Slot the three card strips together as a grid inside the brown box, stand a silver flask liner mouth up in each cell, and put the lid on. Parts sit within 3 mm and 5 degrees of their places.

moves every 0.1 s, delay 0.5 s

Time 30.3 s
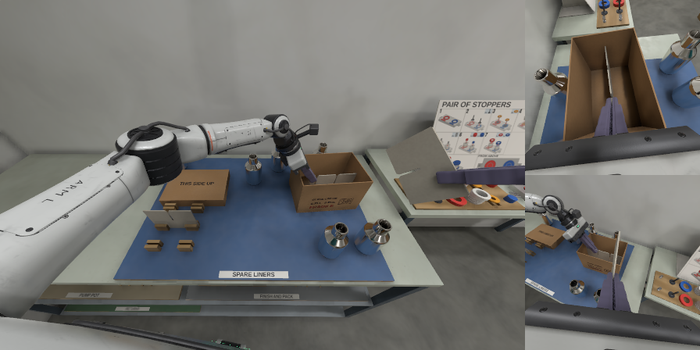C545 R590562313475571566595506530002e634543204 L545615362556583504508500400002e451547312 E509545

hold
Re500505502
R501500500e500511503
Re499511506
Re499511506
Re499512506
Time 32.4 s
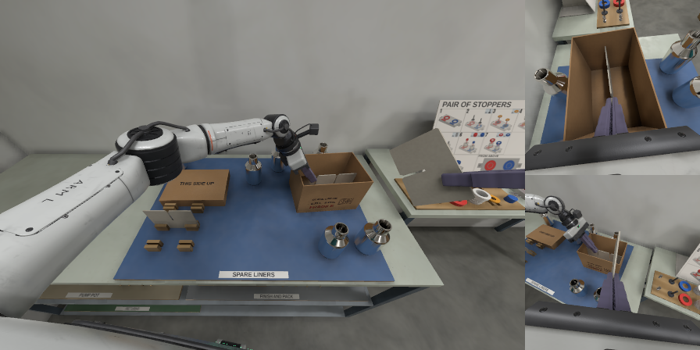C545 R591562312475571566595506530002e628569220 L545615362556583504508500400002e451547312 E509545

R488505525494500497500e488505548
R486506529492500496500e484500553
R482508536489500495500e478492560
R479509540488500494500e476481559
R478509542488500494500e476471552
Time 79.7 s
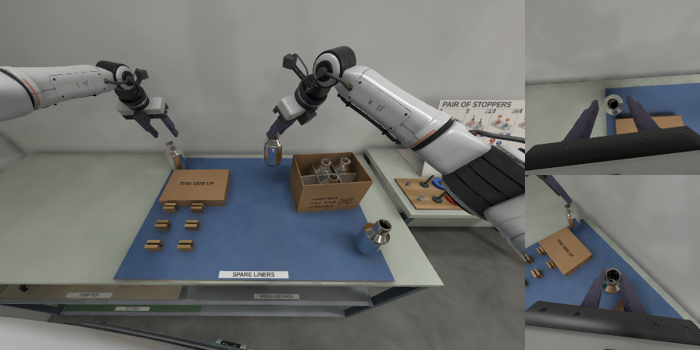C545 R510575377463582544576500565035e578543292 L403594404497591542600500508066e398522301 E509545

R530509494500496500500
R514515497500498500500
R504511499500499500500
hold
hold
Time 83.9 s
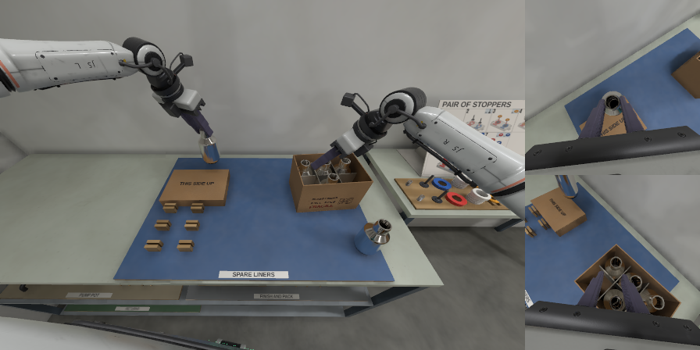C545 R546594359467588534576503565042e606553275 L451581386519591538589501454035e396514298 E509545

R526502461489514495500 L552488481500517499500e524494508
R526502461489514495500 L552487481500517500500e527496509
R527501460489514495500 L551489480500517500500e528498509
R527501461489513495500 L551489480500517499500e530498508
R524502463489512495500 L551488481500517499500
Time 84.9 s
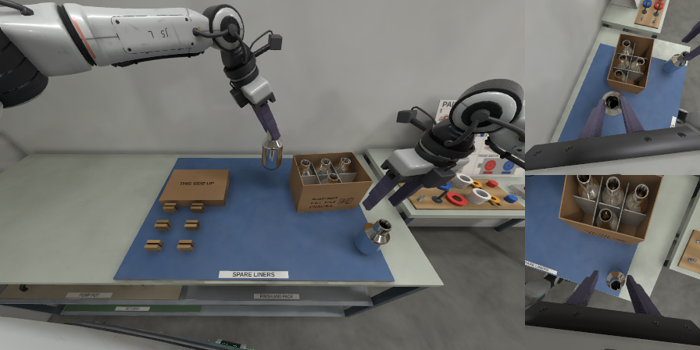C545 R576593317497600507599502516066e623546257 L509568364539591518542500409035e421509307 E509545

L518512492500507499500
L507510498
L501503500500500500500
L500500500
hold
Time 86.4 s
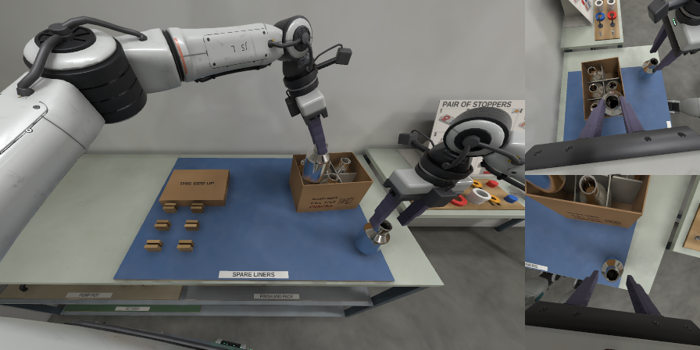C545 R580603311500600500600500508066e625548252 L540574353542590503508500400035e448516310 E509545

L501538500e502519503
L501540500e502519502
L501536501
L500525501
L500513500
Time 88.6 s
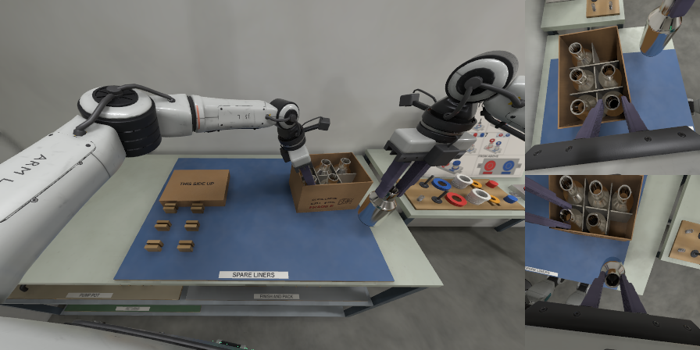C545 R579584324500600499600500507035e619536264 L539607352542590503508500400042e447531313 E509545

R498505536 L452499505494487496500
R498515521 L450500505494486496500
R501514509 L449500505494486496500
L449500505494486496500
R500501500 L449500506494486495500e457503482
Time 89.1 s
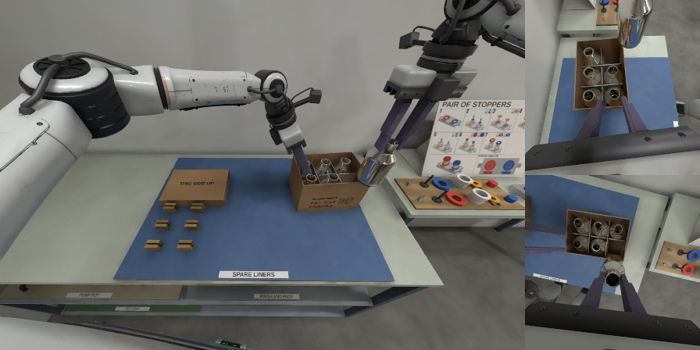C545 R577564344499600499600501507035e603517278 L530591353545589505517497401042e435522312 E509545

L449500506494486495500e460503480
L448501505494486496500e463503478
L448501506494486496500
L449500506494486496500
L449500506494486496500
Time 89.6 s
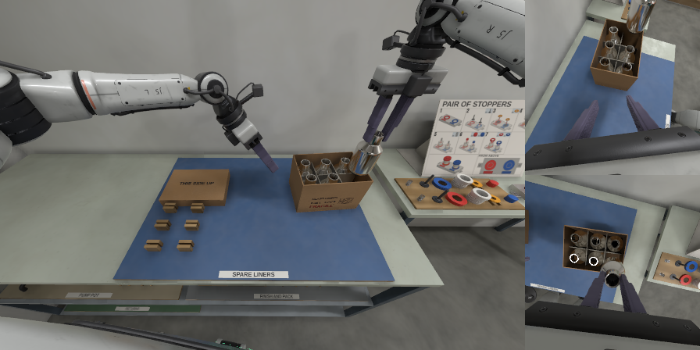C545 R576568355500600500600500507035e593518284 L502591356550586508542484410066e408523306 E509545

L449500506494486496500
L448500506494486496500
L448501506494486496500
R500500500 L448501506495486496500
L448501506494486496500
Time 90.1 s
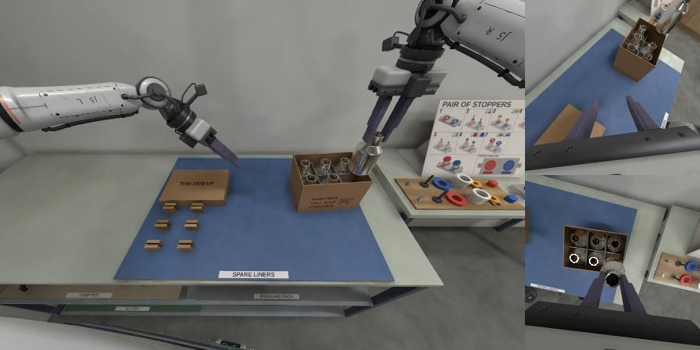C545 R576568355500600500600500507035e593518284 L473591360555582514562470427066e387526294 E509545

L448500507494485496500e489501483
L449500506495485496500
L449500506495486496500
L458501505495489497500
L470501504497492498500
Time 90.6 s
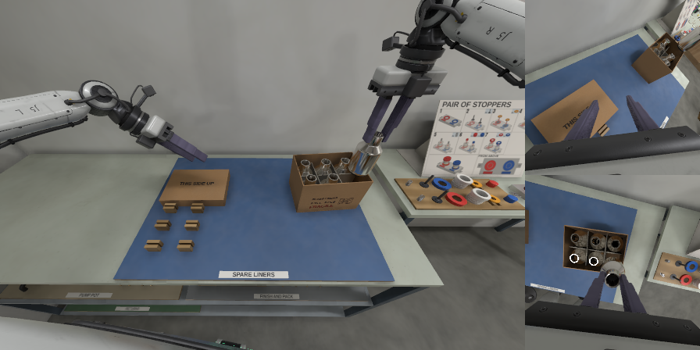C545 R576568355500600500600500507035e593518284 L444591363558579520576457451066e375531281 E509545

L483500502498495499500
hold
hold
hold
hold
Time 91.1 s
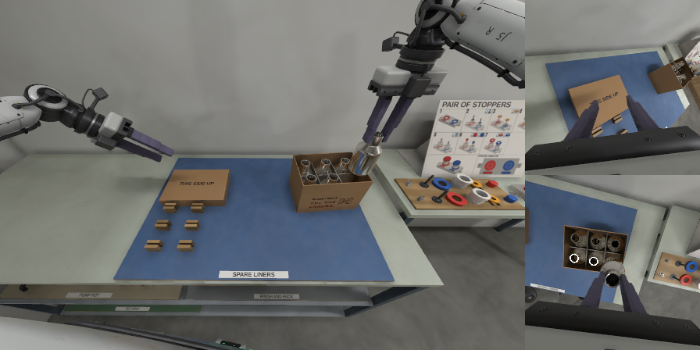C545 R576568355500600500600500507035e593518284 L417591366558577527582447476066e370532273 E509545

R499508501
R498516503
R499521502
R500523500
R502523498 L500500500
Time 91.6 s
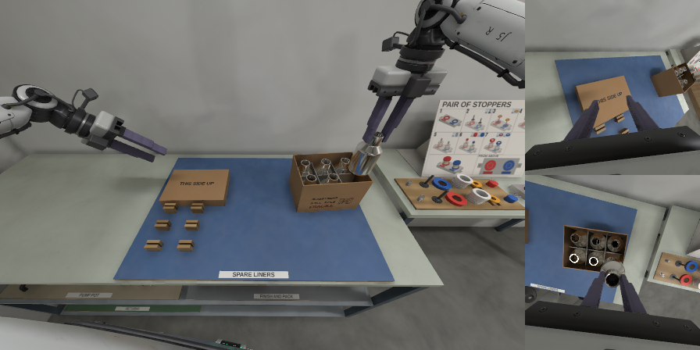C545 R576568355500600500600500507035e593518284 L412591367557577528582446481066e370532273 E509545

R504522497
R503523498
R501525499
R500532500
R499538501
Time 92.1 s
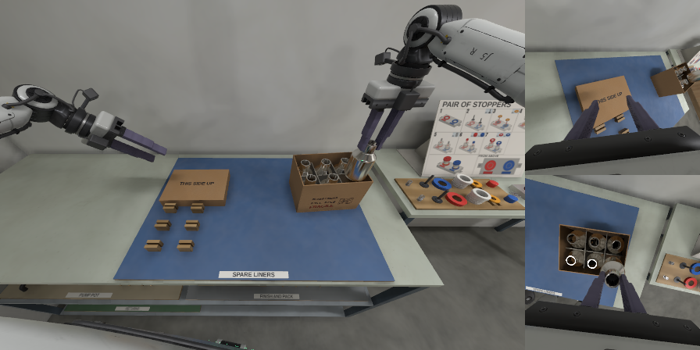C545 R576577356500600500600500507035e594523284 L413591367557577528582446481066e370532273 E509545

R499540500
R499536500
R500525500
R500513500
R500504500
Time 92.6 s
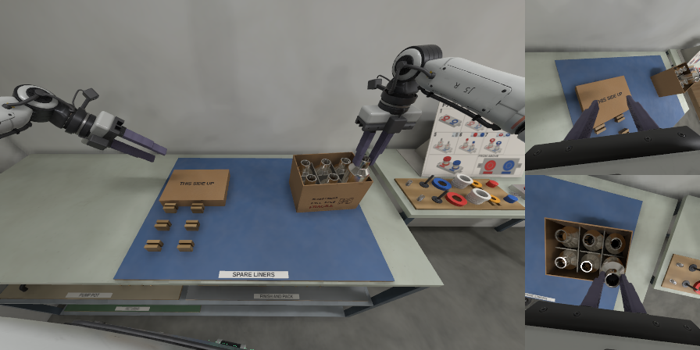C545 R577591355500600500600500507035e598530283 L413591367557577528582446481066e370532273 E509545

R500501500
hold
hold
R499501500500500500510 L500512500500500500540
R500499500500500500507 L500526500500500500540
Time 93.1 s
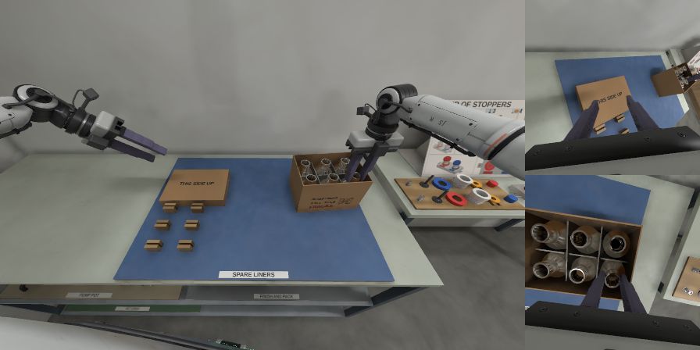C545 R577608355500600500600500507035e598537283 L413591367557577528582446481066e370532273 E509545

R499488500 L500538501500500500540
R497473500 L500543501500500500540
R486463501503499503500 L499537500500500500525
R472463502505498505540 L499527500
R458474503507498508540 L500513500
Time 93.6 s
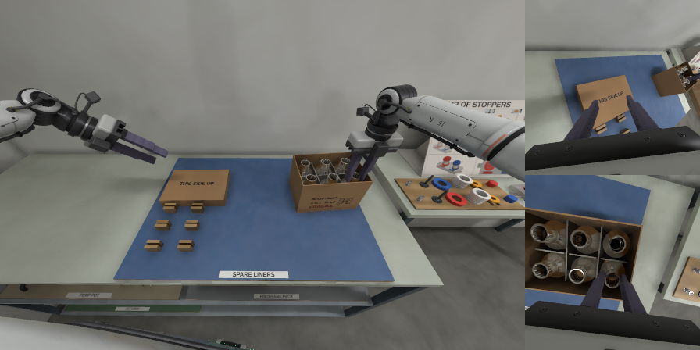C545 R577608355500600500600500507035e598537284 L412595367557577528582446481066e370533273 E509545

R446488504509497510540 L500504500
R442495504509496510540
R442496504509496511540
R442495504510497511530
R442496504510497511500
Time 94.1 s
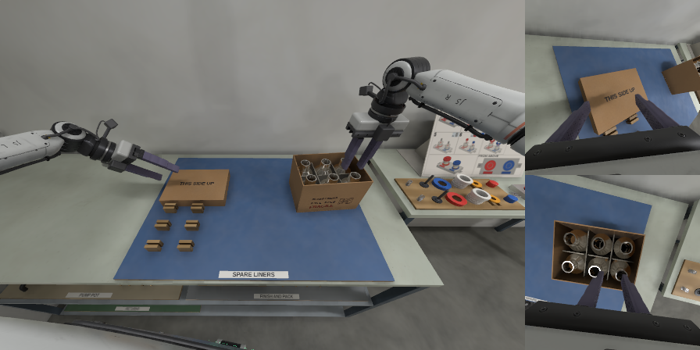C545 R568592356494600505599505509042e599532283 L413613367558577528582446481106e372538276 E509545

R441496504510496512500
R442498504510496511500e491509505
R443501504510497511500e489510506
R443506503510497511500e487513506 Le499497500
R444512503509496511500e485519506
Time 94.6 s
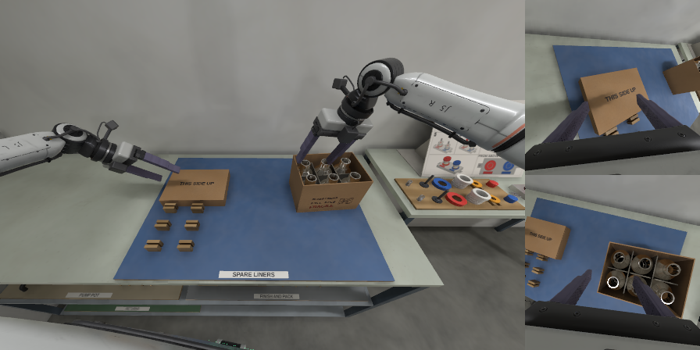C545 R536589358475594522596522518107e598534283 L412614367557577528582446481112e372539276 E509545

R446516503509496511500
R449520503509497510500
R451525503509498509500 L500500500
R452527503509498509500
R453528503509497509500
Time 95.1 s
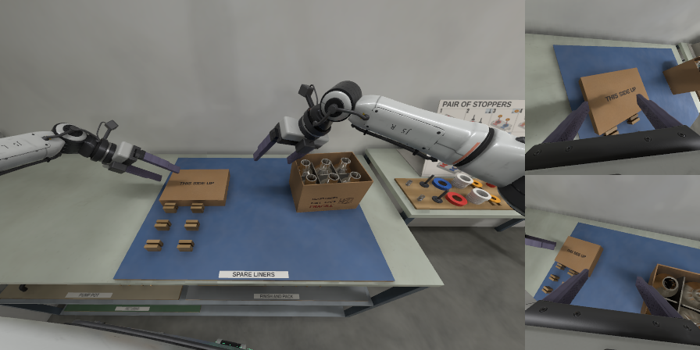C545 R504590360454581536588536530112e592539287 L412614367557577528582446481112e372538276 E509545

R453528503509497509500
R455528503508498509500
R465523502507498507500
R476517501505499505500
R488510501503500502500
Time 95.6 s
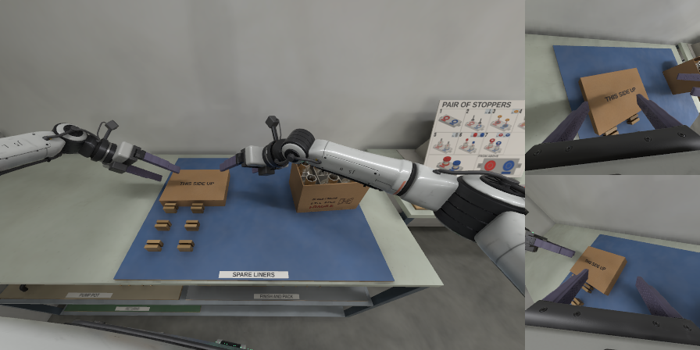C545 R475602362438565545579546542112e580554289 L413614367557577528582446481112e372538277 E509545

hold
hold
hold
hold
hold
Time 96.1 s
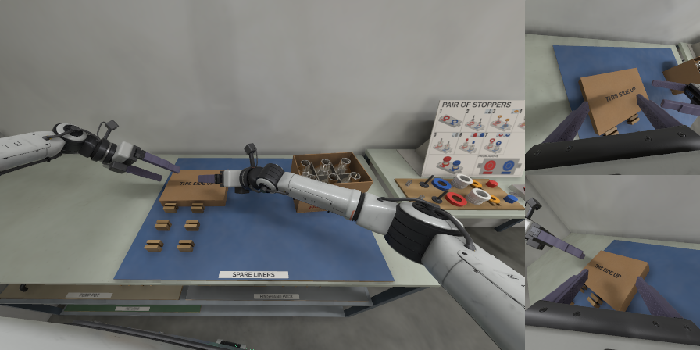C545 R456614362429550549570550550112e565568287 L413614367557577528582446481112e372538277 E509545

R500512501 L500512499
R499523501e493504499 L501523499
R497526501e490505499 L502526500
R496521500 L503522500
R495514499 L504514500
R494505500 L506506500
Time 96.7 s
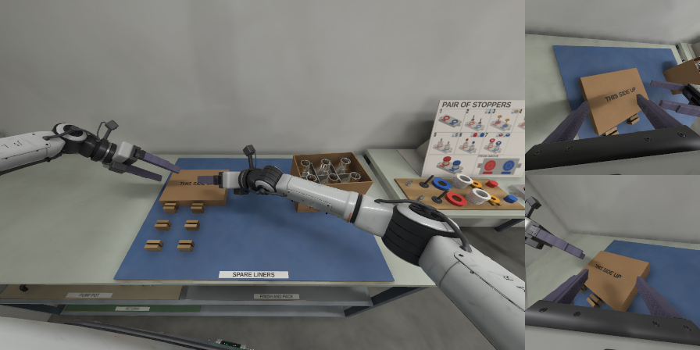C545 R456614363429550550571550551112e564569287 L413614367557577528582446481112e372538277 E509545

R494501500 L506501500
R495500500 L505500500
L505499500500500500500
R495499499500499501500
hold
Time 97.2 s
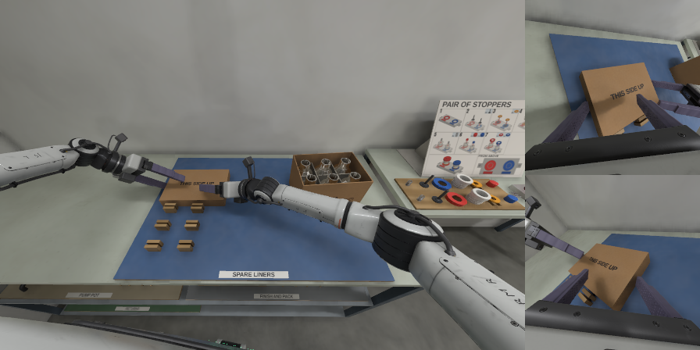C545 R454626363429550550571550551112e560572286 L414625367557577528582446481112e374542279 E509545

hold
R496486497 L504487499
R496472497 L504474499
R497462497 L504463499
R498457497 L506458499
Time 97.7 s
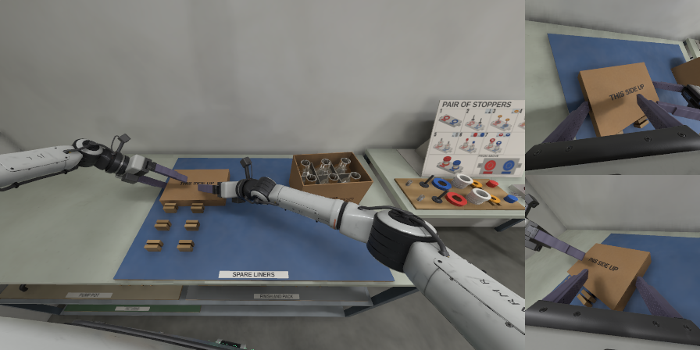C545 R453626364430551550571549550112e558572286 L415625367556578529583447481113e374541279 E509545

R503456497e516479508 L511457499
R510457497 L518458499
R520463497 L528463498
R529469497 L536470497500500498500
R535476497500497502500 L543477497
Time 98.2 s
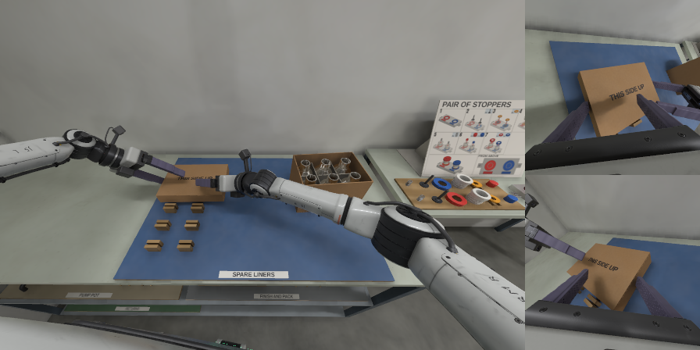C545 R453617363430551550572549550112e560570287 L415616367556578529583447481113e372538277 E509545

R539481497 L546482497e505491507
R540484496 L548485497e507489510
R541485496500498501500 L548486497500500499500
R541485497500497501500 L548486497
R541486497 L548486497500500498500
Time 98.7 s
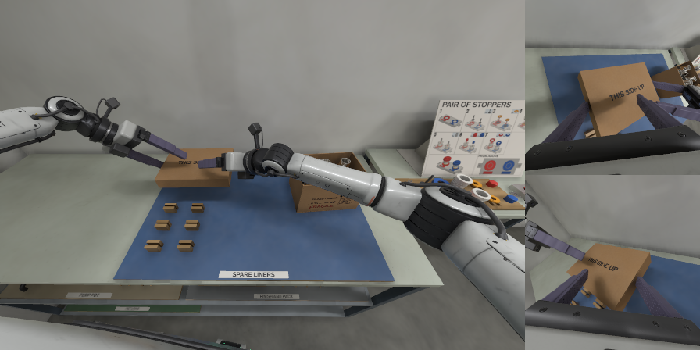C545 R463597363430551551572549550112e574560289 L425596366555578530583447482113e371533274 E509545

R541487496 L548487496
R541488496500498501500e528494482 L548488496
R541490497e526496481 L549490497500500499500
R542491497500498501500e524500480 L549492497e522486521
R542493497e521503479 L550494496500500498500e524486520
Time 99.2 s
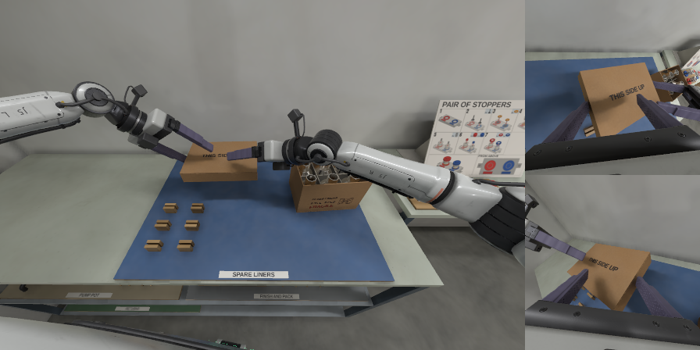C545 R487588362429551549570549551112e594554283 L449588365555578530583448483113e375527280 E509545

R542494497500498501500e519504479 L549494497
R542497497500497501500e517504479 L549497496500500499500
R542499497 L550498497
R543499497 L550498497
R542499497500498501500 L550499497500500498500
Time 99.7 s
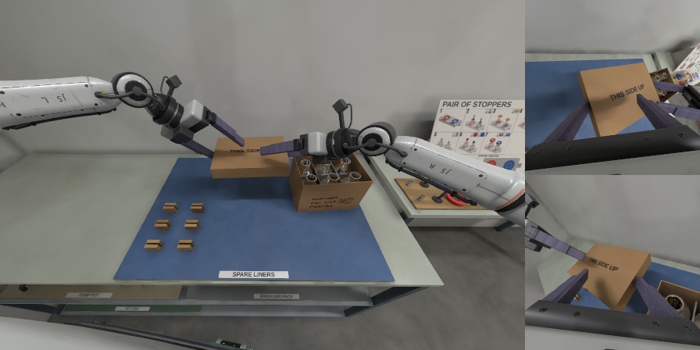C545 R511583361429551548570549552112e610552273 L474583363555578531584448484113e384521290 E509545

R542500497 L549499496
R542500497 L549499497501500498500
R542500496500498501500 L550499497
R542499497 L550499497500499498500
R542499497500498501500 L550498497e543494507
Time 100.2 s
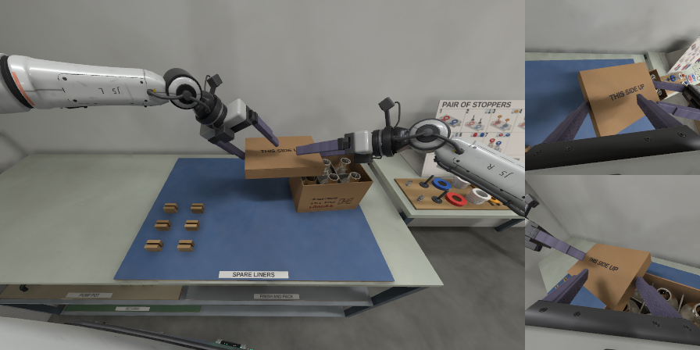C545 R537582360428551547569549553112e619553261 L499582362554578531584448485113e401515301 E509545

R540500497 L548499497e542496505
R530505497500498502500 L537504497e532502504
R517509498 L524509498e520506503
R505507499500498501500 L512506499e510505502
L506501499e503502501
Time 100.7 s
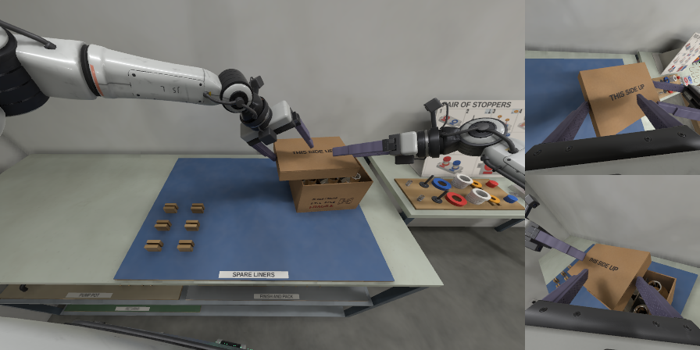C545 R562582359427551546569549554112e623554254 L524582360554578532584447487113e422512308 E509545

Le500501501
R496500499
hold
hold
hold
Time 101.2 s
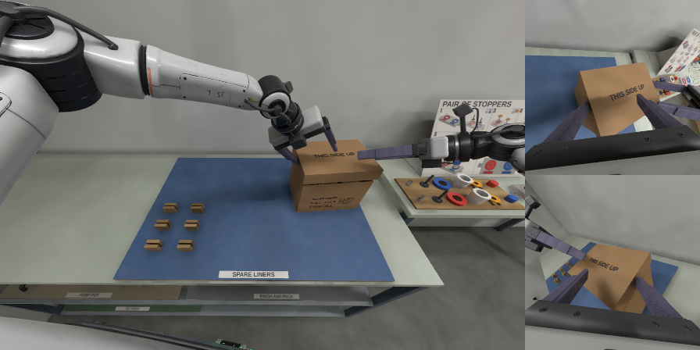C545 R577585358426550545568550554112e624554253 L540585359554578532584447487113e437511310 E509545

R494504499 L502503500501501499500
R494510499501499501500 L502509500
R495513499 L502513499
R495514498 L503514499
R495516499 L503516499
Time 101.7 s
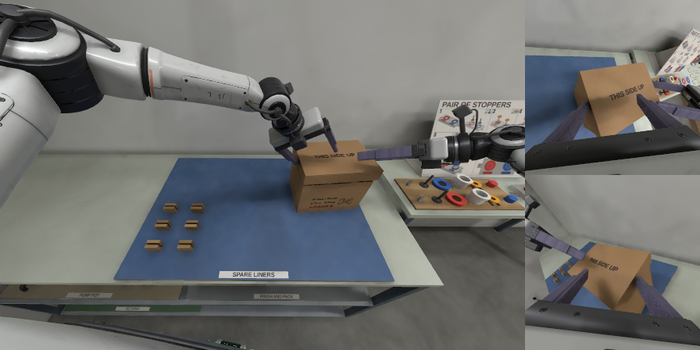C545 R578586358427550545568550554112e624554253 L540585359554578532584447487113e437512310 E509545

R495517499 L503517500
R495514499 L503513500
R495509499 L503508499
L503503499
hold
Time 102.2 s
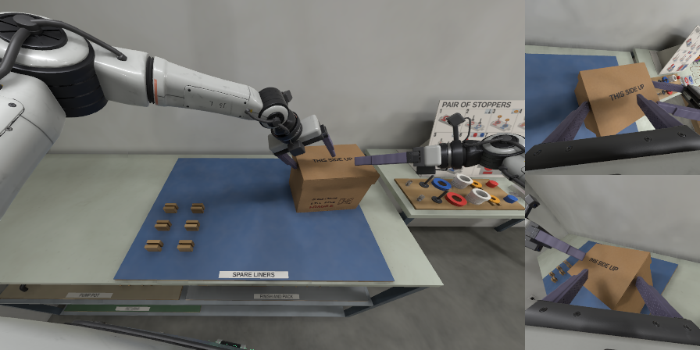C545 R577591358427550546568549555112e624557252 L540591359554578533584447486113e437514310 E509545

hold
R501498499 L498498499
R508496499 L492496498
R513488499 L487488497
R514478496 L486479494
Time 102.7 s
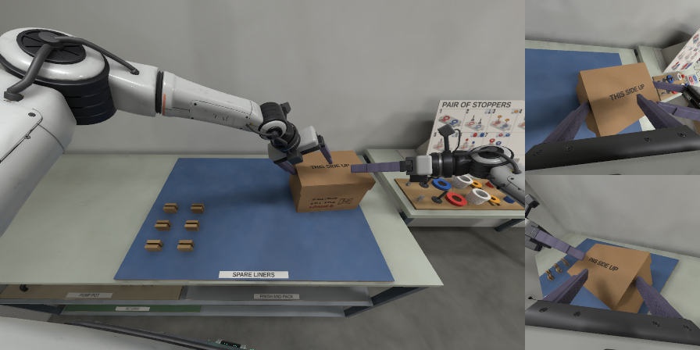C545 R577597358427550546568549554112e623559252 L539597359554578533584447486113e438517311 E509545

R515469488 L487469487
R516463480 L488463478
R515463472 L489463471
R512467469 L492468468
R509476474 L495476472
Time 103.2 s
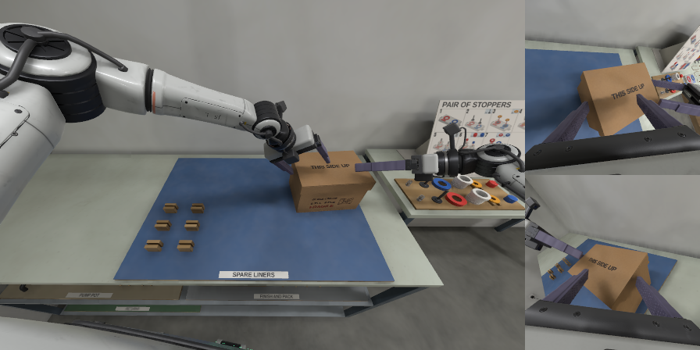C545 R580595358426549545567550555112e623558252 L536594358555577532583446486112e434515310 E509545

R506484482 L497484481500500501500e495484490
R503492491 L499492491
hold
L500501500
hold
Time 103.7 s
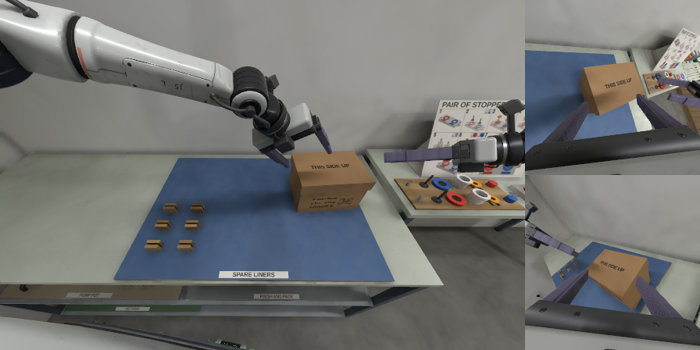C545 R588577346426550546567549555112e630550241 L530576346555576533583446486112e424502304 E509545

hold
hold
hold
hold
hold
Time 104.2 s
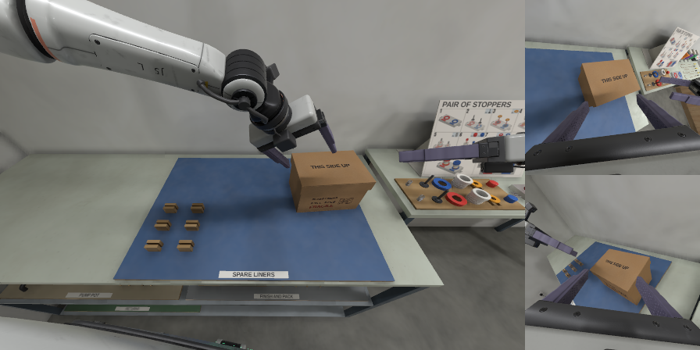C545 R590572341426550545567550555112e632548236 L529571341555577533583447486112e422497302 E509545

hold
hold
hold
hold
hold
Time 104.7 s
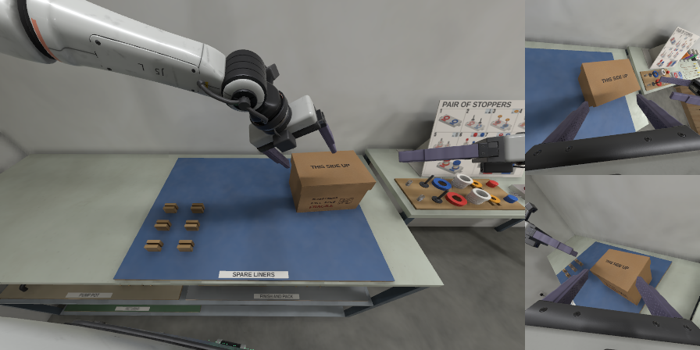C545 R590572341426549545567550555112e632548237 L529571341555577533583447486112e422497302 E509545

hold
hold
hold
hold
hold
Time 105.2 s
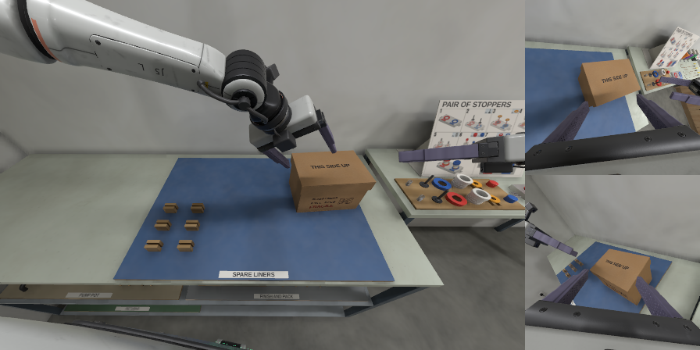C545 R590572341426549545567550555112e632548237 L529571341555577533583447486112e422498302 E509545

done
